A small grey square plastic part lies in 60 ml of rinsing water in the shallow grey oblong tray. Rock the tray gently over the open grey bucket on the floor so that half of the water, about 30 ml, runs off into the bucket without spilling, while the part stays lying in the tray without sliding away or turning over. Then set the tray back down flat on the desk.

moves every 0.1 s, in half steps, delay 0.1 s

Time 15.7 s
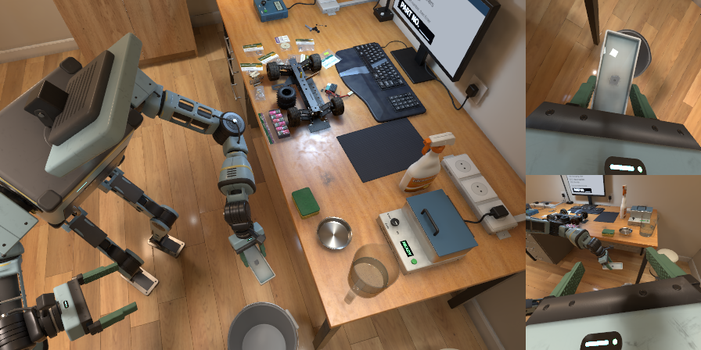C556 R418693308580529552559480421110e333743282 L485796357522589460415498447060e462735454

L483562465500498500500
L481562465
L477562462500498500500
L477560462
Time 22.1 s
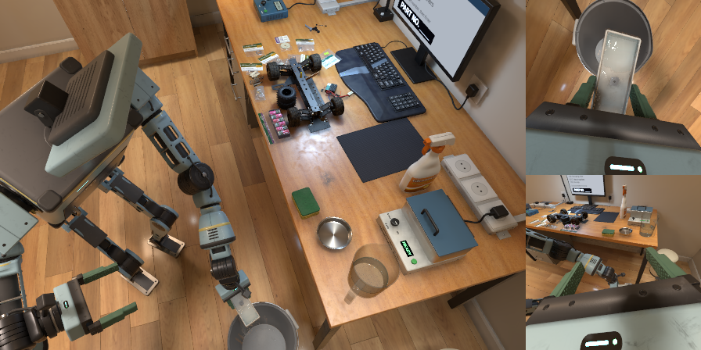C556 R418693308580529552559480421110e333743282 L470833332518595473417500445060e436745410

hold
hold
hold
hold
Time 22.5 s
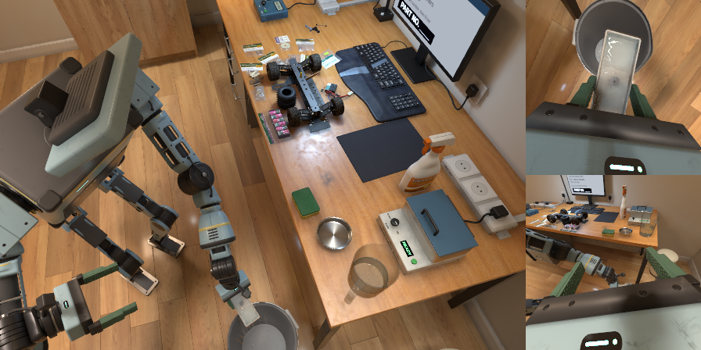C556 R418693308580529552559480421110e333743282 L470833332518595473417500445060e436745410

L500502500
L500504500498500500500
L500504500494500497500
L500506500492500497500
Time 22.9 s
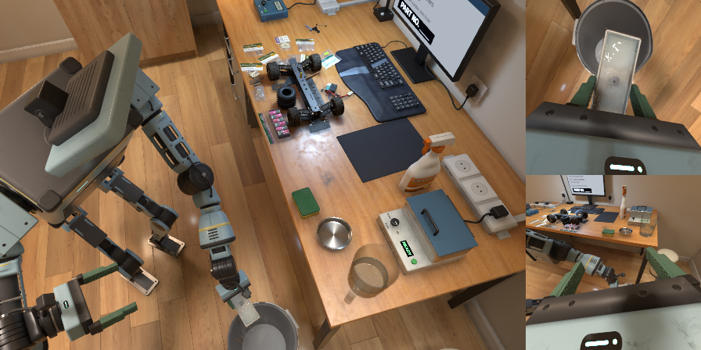C556 R418693308580529552559480421110e333743282 L470833332518594473417500445060e436745410

L500506500492500497500
L502504502492500497500
L503502505492500497500
L509494509492500497500
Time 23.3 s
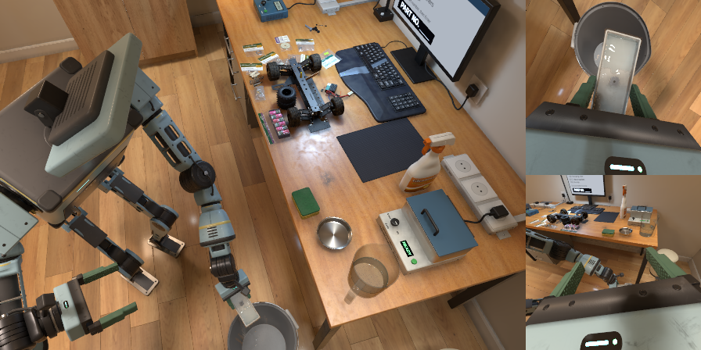C556 R418693308580529552559480421110e333743282 L470834332521592467417499445060e437747414

L510484514494500497500
L517470525496500497500
L520458529e545488553
L527444536500502500500
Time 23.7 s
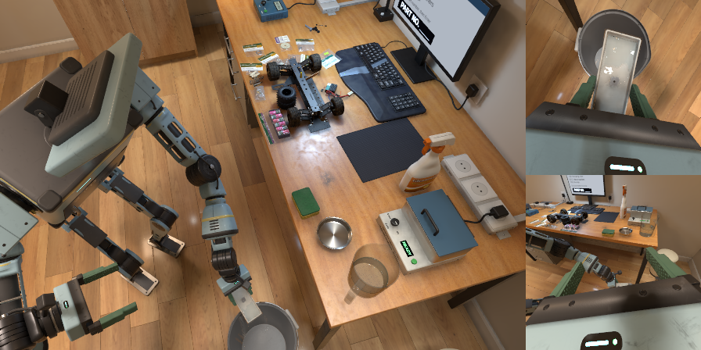C556 R418693308580529552559480421110e333743282 L472831336523590464417499445060e442748423

L528436542
L532426547502502498500
L531420549
L529414551502502498500
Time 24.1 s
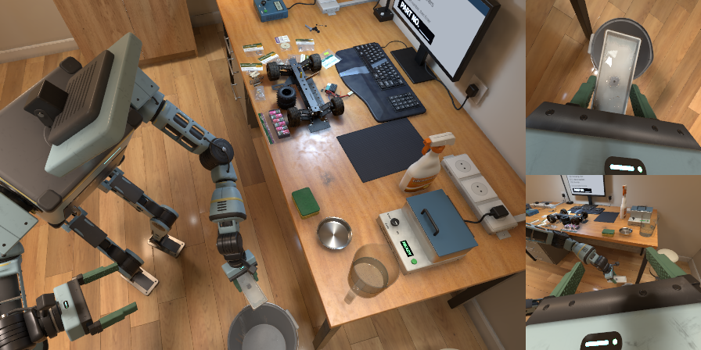C556 R418693308580529552559480421110e333743282 L478817345523590464416500446060e453743436

L527412552
L525408550500504500500
L521408550
L517406547500504500500e528450555
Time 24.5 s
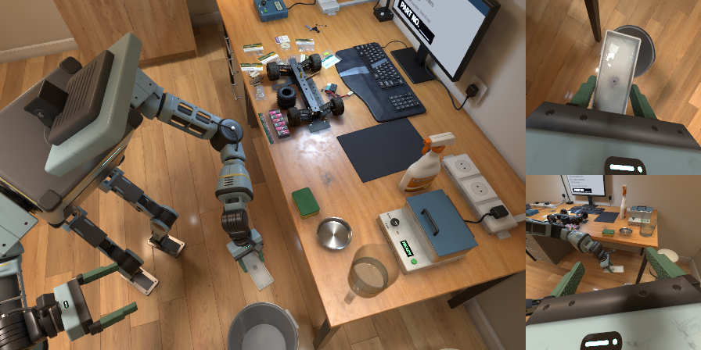C556 R418693308580529552559480421110e333743282 L483800355524590464416501446060e462735451

L515406547500504502500
L511404548500504502500
L509406548500506502500
L509406548500506502500
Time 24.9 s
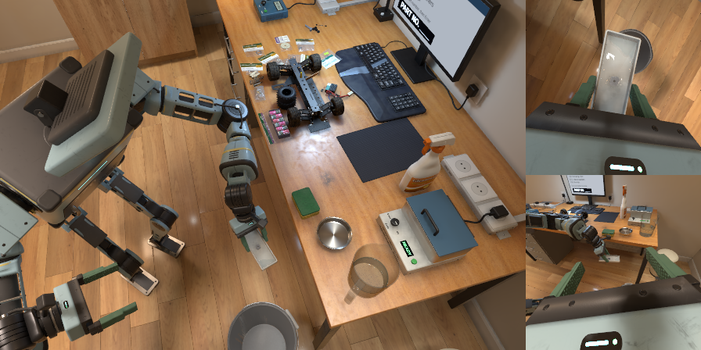C556 R418693308580529552559480421110e333743282 L487777367522590463414500449060e467725464

L509406550499506504500
L512408554497506504500
L518414559497506504500
L527424565500506502500e496454556
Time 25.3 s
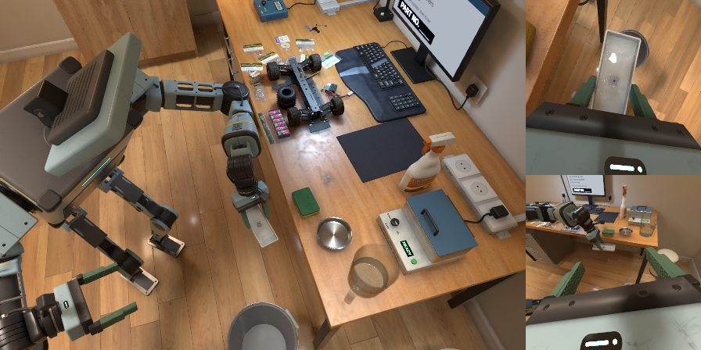C556 R418693308580529552559480421110e333743282 L489756378519590461412498453060e469715476

L538434570502506500500e495452552
L550448576502506498500e488464553
L557460579502506498500
L565472578502508498500
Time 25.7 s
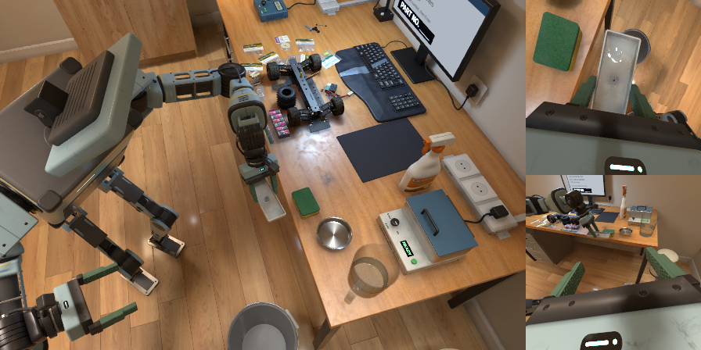C556 R418693308580529552559480421110e333743282 L497742394517591461409498458060e467706488

L570482575500508498500
L574490573498508498500
L576498574501508496500
L576506574501508496500
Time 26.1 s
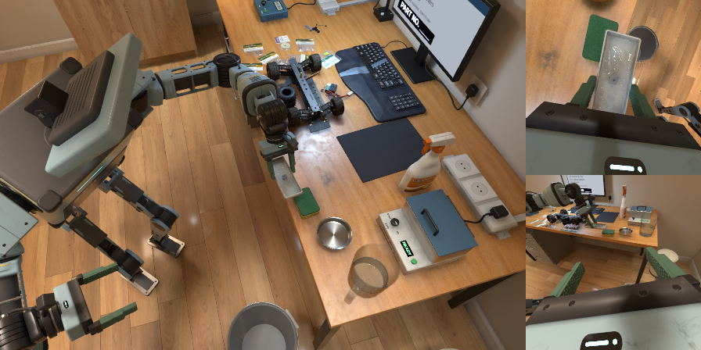C556 R418693308580529552559480421110e333743282 L511737411515591460407499463060e463703496

L573512569501508496500
L570516563499508496500
L563518556499508496500
L554522546499508496500
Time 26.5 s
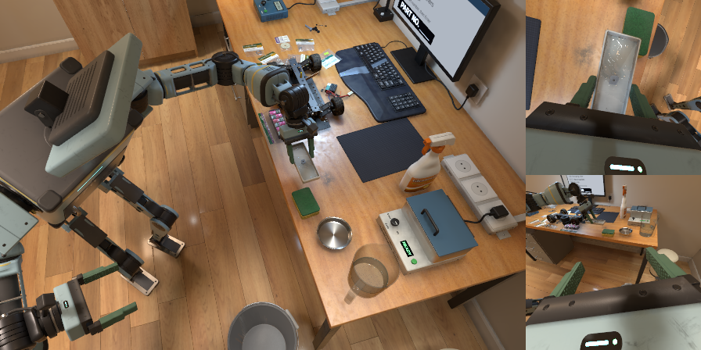C556 R418693308580529552559480421110e333743282 L528739426514590459405501469060e462703498

L543522539
L531520527498504500500
L521518519
L512514512498502502500
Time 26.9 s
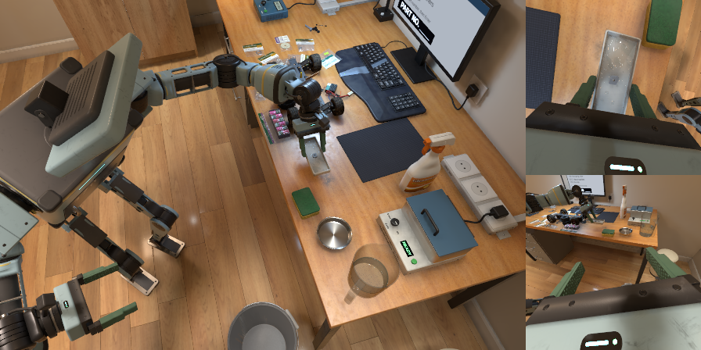C556 R418693308580529552559480421110e333743282 L537743434514589458404502473060e463705496

L505506505495502503500
L502502500
hold
hold
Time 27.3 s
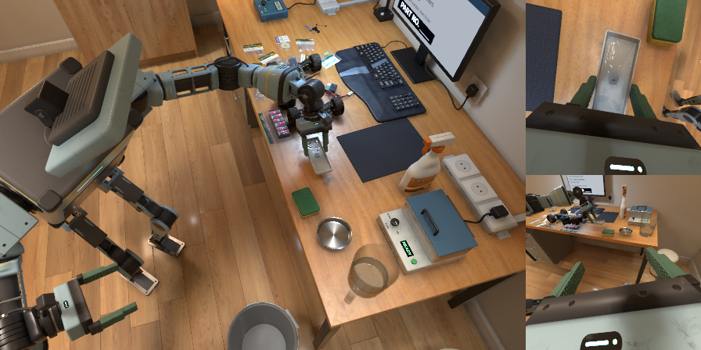C556 R418693308580529552559480421110e333743282 L539746436512589455403500475060e464705494

hold
L500506500
L500514500
L500526500e498500502
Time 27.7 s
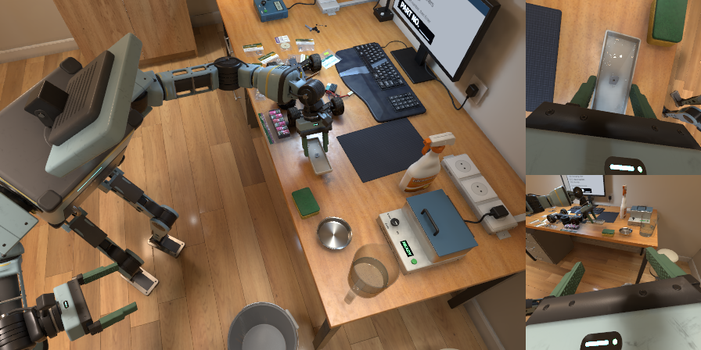C556 R418693308580529552559480421110e333743282 L539746436512589455403500475060e464706494

L500532500
L500534502
L500534500
L500524500
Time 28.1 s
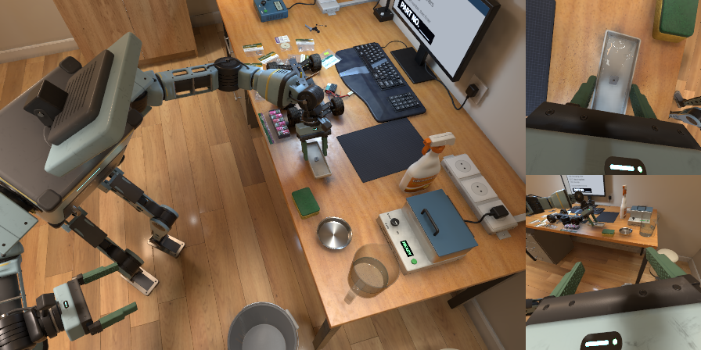C556 R418693308580529552559480421110e333743282 L539752436512589455403500475060e464707494

L500514500
L500508502
L500506500
hold
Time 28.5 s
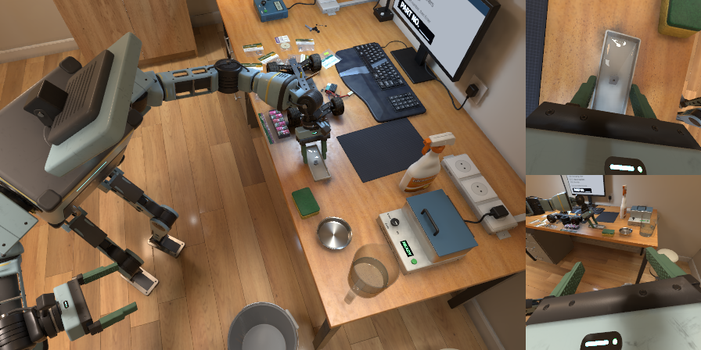C556 R418693308580529552559480421110e333743282 L539757436512589455403500475060e464708494

hold
L500502500500500500516
hold
hold
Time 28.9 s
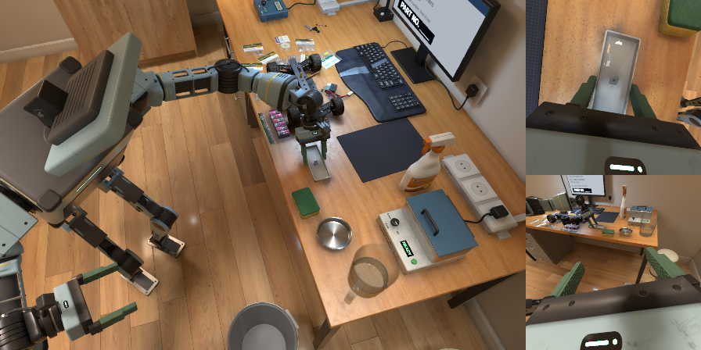C556 R418693308580529552559480421110e333743282 L539757436511589455403500475062e464708494

hold
L500498500500500500504
L500492500
L500484500500500500512
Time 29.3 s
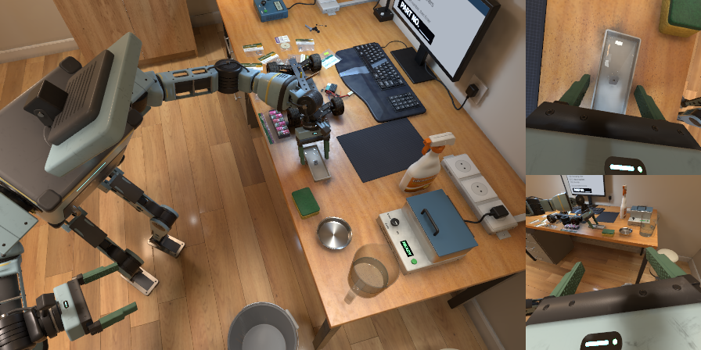C556 R418693308580529552559480421110e333743282 L539757436511589455403500475080e464708494

L500466502
L499446504500500500516
L499432508
L496426512500500500505
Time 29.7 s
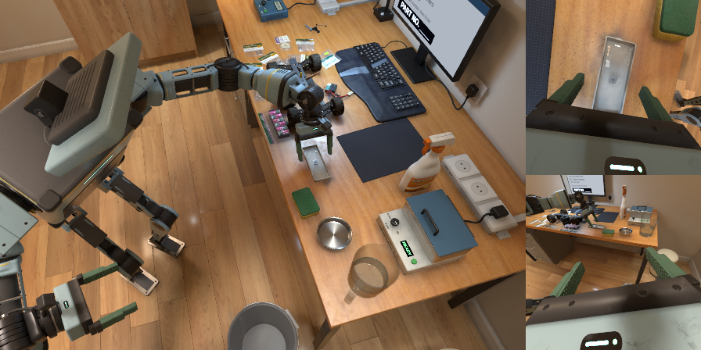C556 R418693308580529552559480421110e333743282 L539750437512589455403500475106e464706495

L496428516
L495434518
L496452514
L499474508
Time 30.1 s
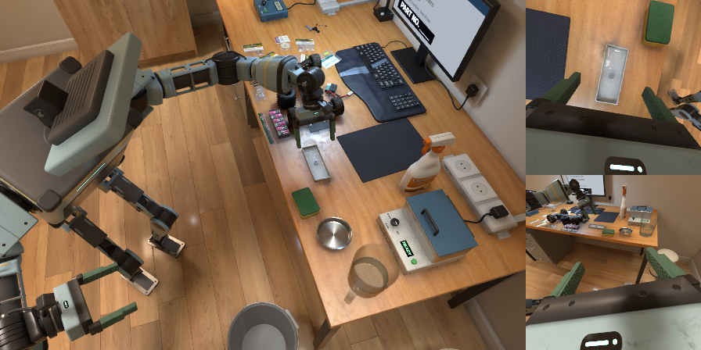C556 R418693308580529552559480421110e333743282 L538734440512589455403500475110e463700497

L500490502
L500498500
hold
L500500500
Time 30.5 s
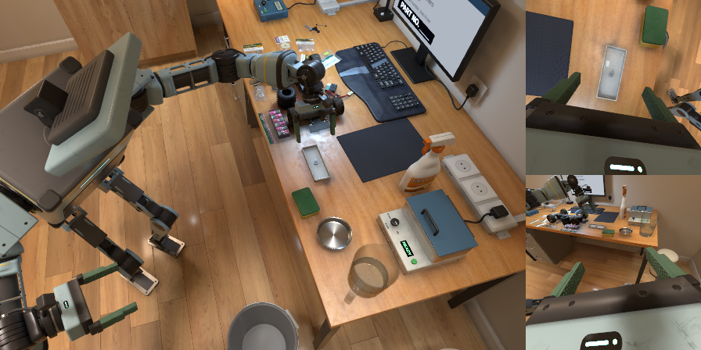C556 R418693308580529552559480421110e333743282 L538731441512589455403500475110e463699497

hold
hold
hold
hold
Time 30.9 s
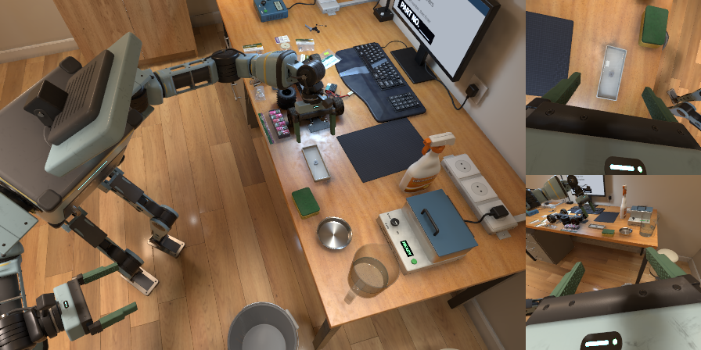C556 R418693308580529552559480421110e333743282 L538731441512589455403500475110e463699497

hold
hold
hold
hold
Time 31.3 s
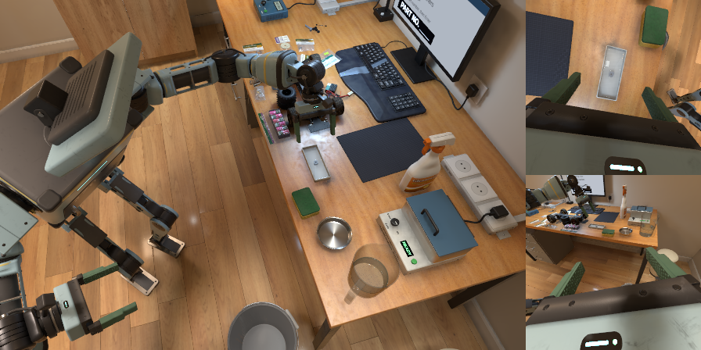C556 R418693308580529552559480421110e333743282 L538731441512589455403500475110e463699497

hold
hold
hold
hold
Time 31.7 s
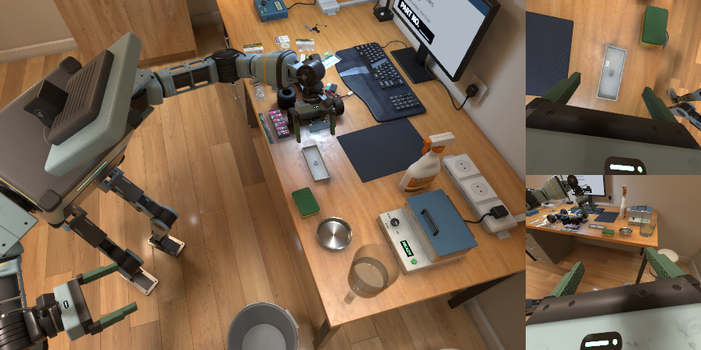C556 R418693308580529552559480421110e333743282 L538731441512589455403500475110e463699497

hold
hold
hold
hold
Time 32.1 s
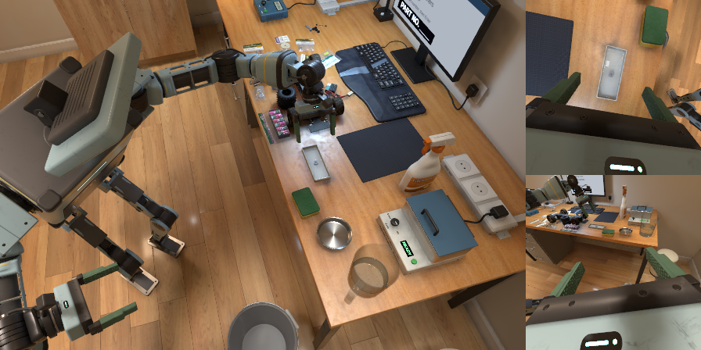C556 R418693308580529552559480421110e333743282 L538731441512589455403500475110e463699497

done
